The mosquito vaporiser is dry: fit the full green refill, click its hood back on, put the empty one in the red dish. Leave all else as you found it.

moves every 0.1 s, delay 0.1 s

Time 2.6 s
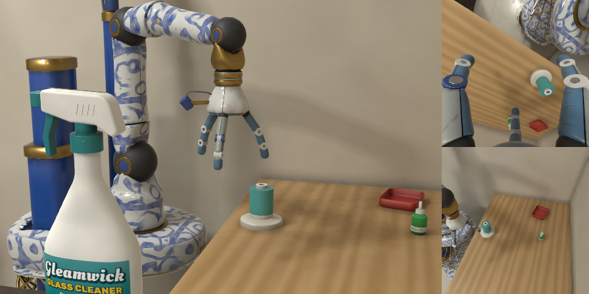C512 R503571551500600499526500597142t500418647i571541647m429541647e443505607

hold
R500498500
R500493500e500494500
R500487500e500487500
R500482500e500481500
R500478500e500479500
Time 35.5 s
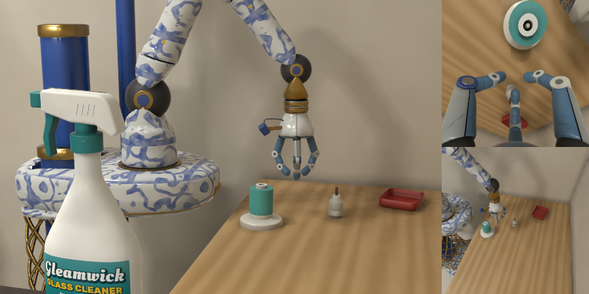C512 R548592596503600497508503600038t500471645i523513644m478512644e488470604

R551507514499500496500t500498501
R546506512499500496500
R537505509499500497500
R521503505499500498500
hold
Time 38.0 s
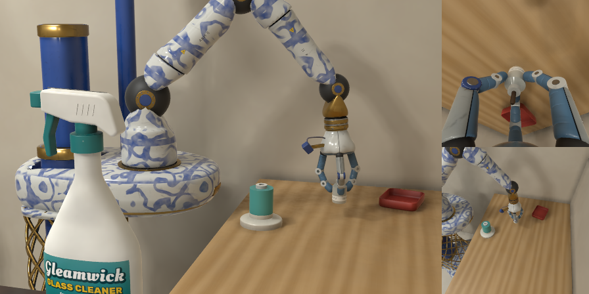C512 R574604604509599494508505600031t500476646i521512646m480512646e510485608

R541494522500496500500t500507497i490494496m509494496e519520511
R544499524500495500500t500508497i489494496m510494496e523526510
R544499523500495499500t500509497i488493495m511494495e524529509
R543500523500495499500t500510496i487493494m512493494e524532509
R543500523501495499500e524536510
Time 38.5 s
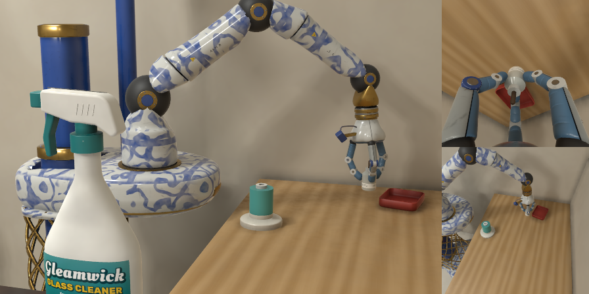C512 R598599617509599494499506600031t500476646i520512646m480512646e520496613

R544500523501496499500e524543510
R543500523500496499500m512493495
R532507517500497499500
R520513510500498499500
R510509505
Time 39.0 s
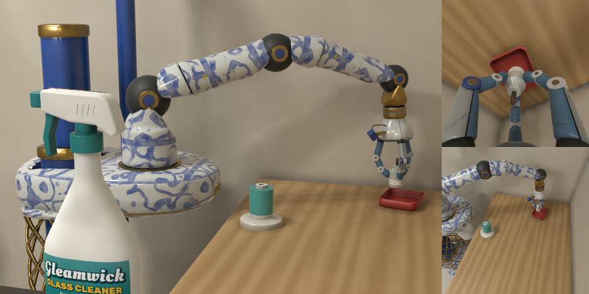C512 R617601628509600495492505600031t500477646i520512646m480511646e533521619

Rt500506498i492494497m508496497
hold
hold
R501511500i491495496
R502521500
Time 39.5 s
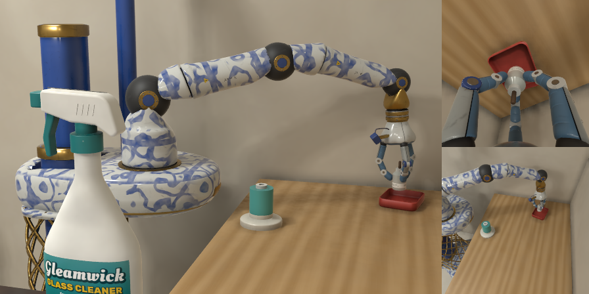C512 R619603629509599495491505599031t500476646i521511646m480512646e534526619

R502523500
R501519500t500505498i493496497m506496498
R500511500t500502499i498499499m502499499
R500505500t500499500i501500500m500501500
Rt500499500i501501500m499501500
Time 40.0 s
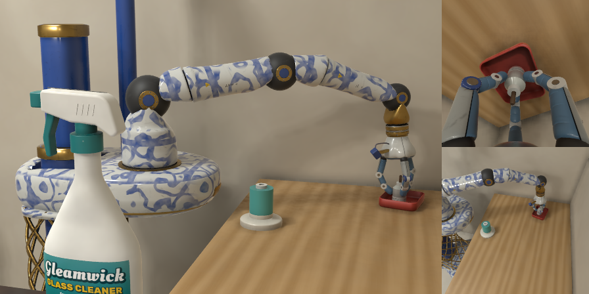C512 R620612629509599495491505599032t500476646i521512646m479512646e536533620

Rt500498500i502501500m499501500
Rt500497500i502501500m498501500
Rt500494500i506503500m495503500
Rm495503500
R500493500t500496500i505503500m495503500
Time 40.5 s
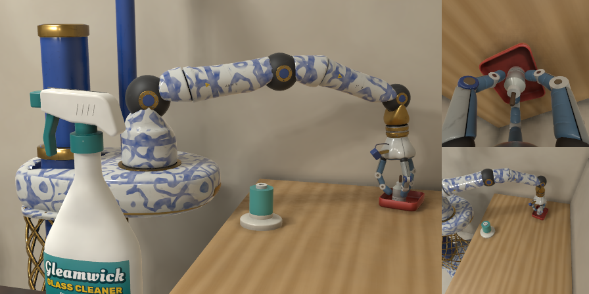C512 R620613629509599495491505599042t500471646i525514646m476514646e536533620

R500480500t500492500i507504500m492504500
R499468500t500487500i511507500m488506500
R499459500t500483500i514509500m485508500
R494455499i512507500m488507500
R486455498
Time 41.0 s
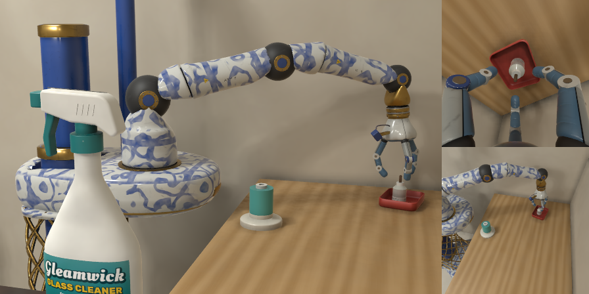C512 R619598629510599495491505599074t500454646i538522647m462522647e534526619

R477459498
R470464497
R468469497
R472475497
R481484498
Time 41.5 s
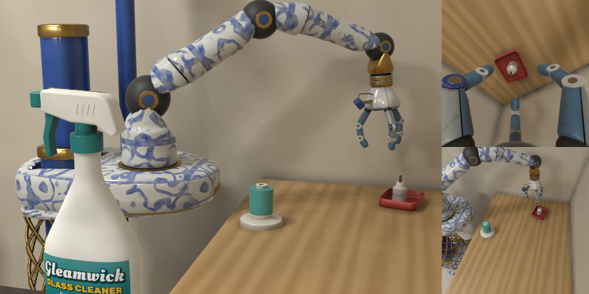C512 R606578628510599496491505599084t500450646i544525647m457525646e522500617

R492493499
hold
hold
hold
hold
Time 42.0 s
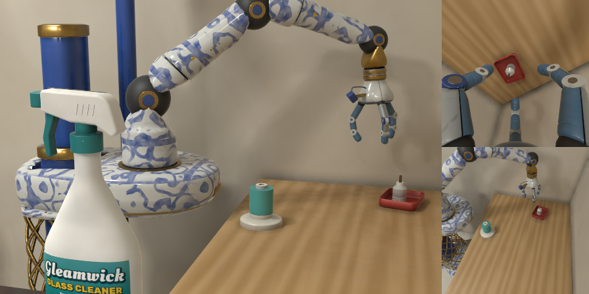C512 R602575627510599495491505599084t500450646i544525647m457525646e518495617

hold
hold
hold
hold
hold
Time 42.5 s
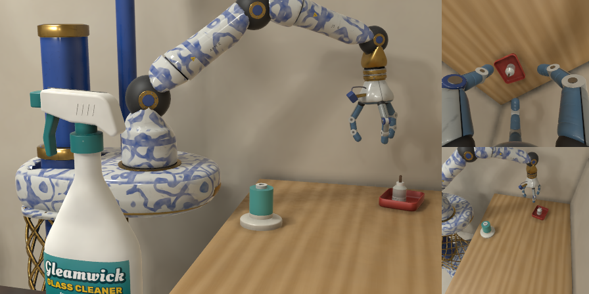C512 R602575627509599495491505599084t500450646i544525647m457525646e518495617

hold
hold
hold
hold
hold
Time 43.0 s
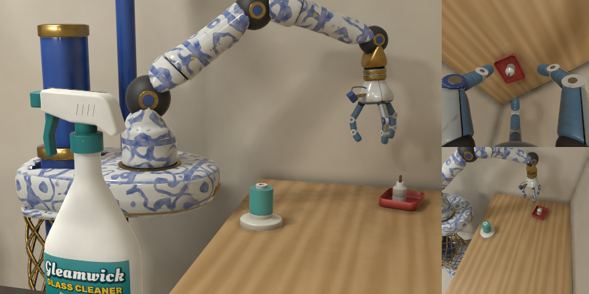C512 R602575627509599495491505599084t500450646i544525647m457525646e518495617

done
